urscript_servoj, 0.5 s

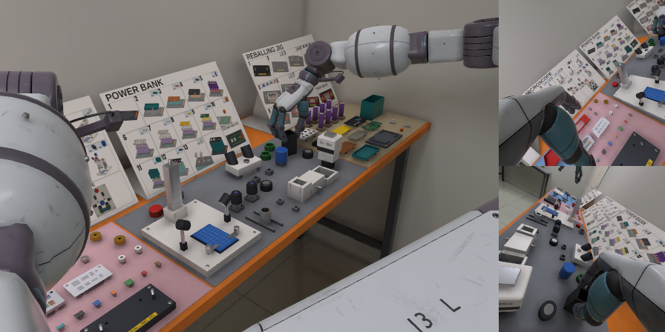R joints 106 50 -88 67 118 -58 -63, 855 -352 65, 0 0 -100, 39 92 0, 27, tips 21 34 153, 29 81 154, 6 82 154. L joints 98 75 -65 107 79 -60 12, 726 419 224, 0 0 -100, -94 34 0, 119, tips 22 14 152, 30 -130 154, 6 -130 154. Torso joints 406. Base. Camera 129 645 608, 59 -66 -47, -75 -66 -2
servoj([1.8574, 0.8777, -1.5290, 1.1621, 2.0670, -1.0191, -1.0951]) # right
rq_move(197) # right
set_thumb([0.021, 0.034, 0.153]) # right
set_index([0.029, 0.081, 0.154]) # right
set_middle([0.006, 0.082, 0.154]) # right
servoj([1.7170, 1.3155, -1.1311, 1.8620, 1.3809, -1.0419, 0.2075]) # left
rq_move(0) # left
set_thumb([0.022, 0.014, 0.152]) # left
set_index([0.030, -0.130, 0.154]) # left
set_middle([0.006, -0.130, 0.154]) # left
set_torso([0.406])
set_base([0.000, 0.000, 0.0000])

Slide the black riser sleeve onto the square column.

servoj([1.9948, 0.9117, -1.5364, 1.2210, 2.0647, -1.1148, -0.9996]) # right
rq_move(228) # right
set_thumb([0.023, 0.058, 0.145]) # right
set_index([0.029, 0.064, 0.149]) # right
set_middle([0.007, 0.074, 0.151]) # right
set_base([0.000, 0.000, -0.0003])
